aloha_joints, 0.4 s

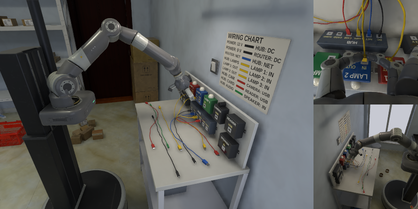R joints -43 47 -37 87 30 31 -114, 784 202 176, 50 3 -87, -13 99 -5, 8, tips 0 -19 159, 30 126 156, 0 12 162, -30 121 160. Torso joints 781. Camera 507 -860 671, 4 89 -45, 100 -4 -1
[-0.747, 0.823, -0.637, 1.522, 0.528, 0.539, -1.992, 0.05, 0.000, -0.019, 0.159, 0.030, 0.126, 0.156, 0.000, 0.012, 0.162, -0.030, 0.121, 0.160, 0.781]

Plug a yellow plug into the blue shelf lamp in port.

[-0.728, 0.807, -0.598, 1.552, 0.576, 0.435, -2.007, 0.00, 0.000, -0.011, 0.154, 0.030, 0.126, 0.156, 0.000, -0.002, 0.154, -0.030, 0.122, 0.160, 0.781]
